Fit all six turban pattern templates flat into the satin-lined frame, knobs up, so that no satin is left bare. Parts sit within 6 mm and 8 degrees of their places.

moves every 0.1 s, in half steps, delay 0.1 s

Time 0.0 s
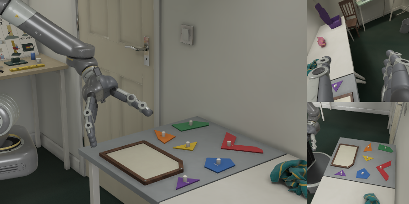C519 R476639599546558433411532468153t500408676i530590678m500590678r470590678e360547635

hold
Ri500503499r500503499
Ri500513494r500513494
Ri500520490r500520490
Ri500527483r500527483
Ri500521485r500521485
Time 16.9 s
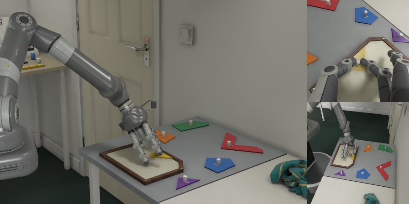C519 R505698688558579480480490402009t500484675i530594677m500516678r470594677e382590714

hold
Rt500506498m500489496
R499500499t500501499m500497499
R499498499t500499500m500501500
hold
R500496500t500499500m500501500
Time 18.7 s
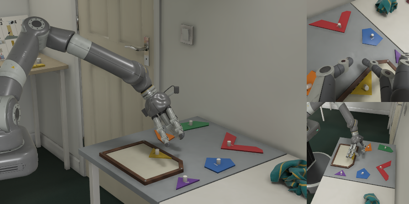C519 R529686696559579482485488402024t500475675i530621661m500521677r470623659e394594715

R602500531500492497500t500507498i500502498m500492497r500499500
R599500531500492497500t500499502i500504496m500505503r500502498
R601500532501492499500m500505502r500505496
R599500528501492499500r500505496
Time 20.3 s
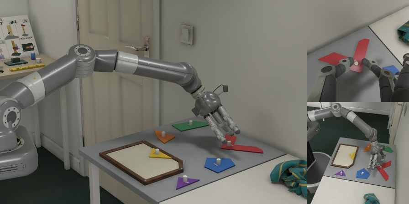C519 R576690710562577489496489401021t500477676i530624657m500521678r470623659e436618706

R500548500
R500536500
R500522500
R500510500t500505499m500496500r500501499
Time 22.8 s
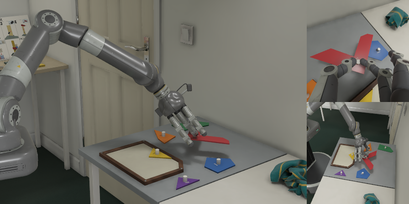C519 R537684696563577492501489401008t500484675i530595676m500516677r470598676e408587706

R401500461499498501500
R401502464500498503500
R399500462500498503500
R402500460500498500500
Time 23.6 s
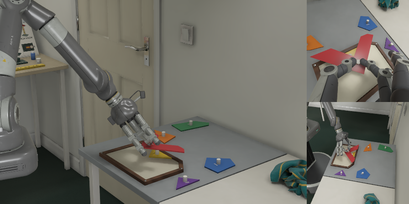C519 R495686680563577495505489401008t500484675i530595676m500516677r470597676e385561684

R481540491
R494532497500500500500
R500518500
Rt500518492i500499501m500471486r500499500
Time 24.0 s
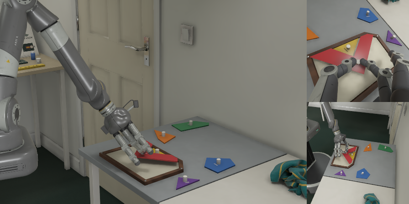C519 R491694678563577494505488401008t500484675i530595676m500516677r470597676e390559680

Rt500517493m500472487
Rt500511496i500497501m500480492r500497501
R500500500t500508497m500485494r500497501
R499504501500498497500i500499500
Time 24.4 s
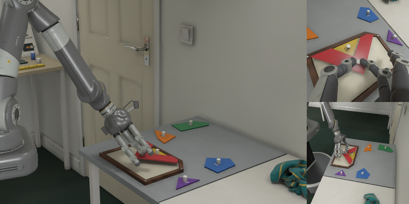C519 R491694678563578494505488401009t500483675i530592677m500516678r470594677e391559679

R499508501502498496500i500501499r500499500
R499510501502498496500
R499510501
R499510501t500512495i500502500m500482492r500501500
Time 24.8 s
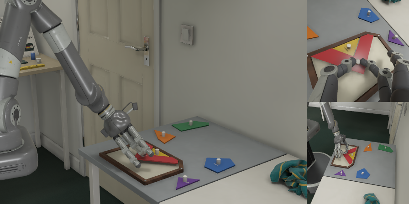C519 R491696679565576495506489401010t500483675i530593676m500516678r470593677e394559678

R500510500t500514494m500479491
R503508500t500516493m500476489r500501500
R506504503t500518492m500473487
Rt500520490m500470484
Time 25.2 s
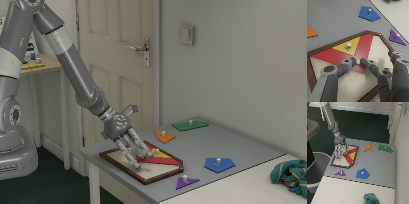C519 R491698679565576495506489401009t500484675i530595676m500516677r470594677e397560679

R501502501t500521490m500468483
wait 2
R500500500t500515493m500475488
Rt500505498m500491497
R500498500t500499500m500501500
hold
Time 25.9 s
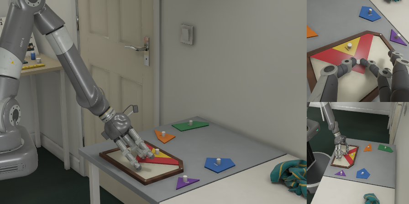C519 R492698679565576496506489401009t500484675i530595676m500516678r470595677e397560679

R500496500t500499500m500501500
R500494500t500498500m500502500
R500494500t500491500i500507497m500507500r500507497
R500490500t500490500i500517491m500508500r500517491
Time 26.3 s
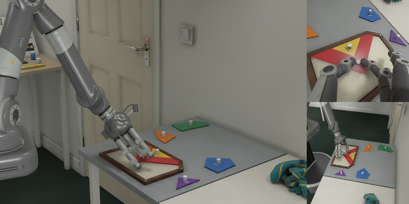C519 R491697679565576496506489401014t500482675i530595676m500519678r470595677e396559679

R500478500i500521487m500506500r500518489
R502464496500502500500i500517488r500515490
R515456481500508500500i500513490r500514490
R528456468500516500500i500508493r500511492
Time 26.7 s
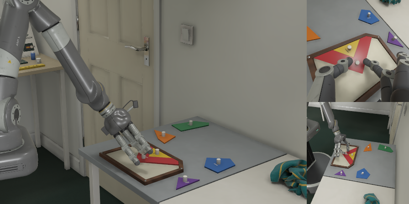C519 R492692679565576495506489401030t500473675i530616665m500526678r470613666e391558678

R534470463500522503500i500505496r500507494
R534486466500526503500
R535494464499530501500t500504500i500502498m500495500r500502498e482582607
R537496460499534501500e498588598
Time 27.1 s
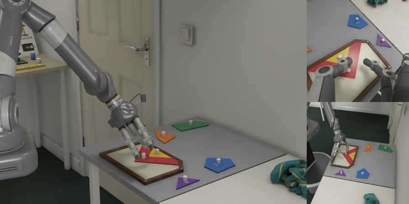C519 R498686671562577486490490401031t500472675i530624658m500526678r470622660e383565691

R540498455499538501500e515592587
R541500451499538501500t500502500i500499501m500495499e531596578
R541502453500538503500i500501500m500499500
R541502453501538501500t500502500i500499501m500496499
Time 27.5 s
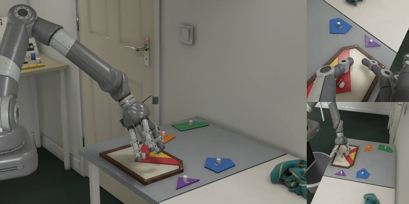C519 R507685661555578469464489407022t500476675i530625657m500521678r470622660e386585710

R541500453501536501500t500501501i500499500m500501501r500504496
R541500453500536503500i500500499
R541500453500536503500i500504496
R541502453501536501500i500503497m500501500r500503497
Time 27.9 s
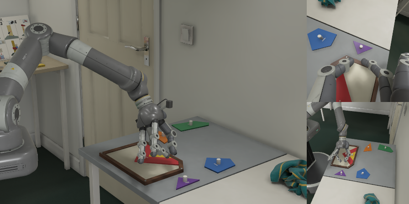C519 R516685651542579456439489421020t500477676i530620661m500520678r470622660e399603718

R538504456503532500500
R535506459501526501500
R532510464501520501500i500503497
R524514473i500503497r500503497
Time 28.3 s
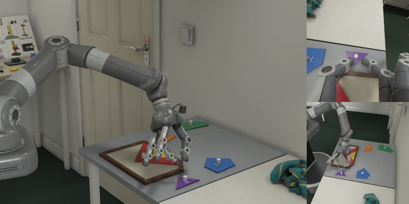C519 R524686641529580448422488439021t500477676i530619662m500521678r470621660e415613717

R513514482500502500500i500506494
R506508495i500507494
Rr500503497
Ri500505496
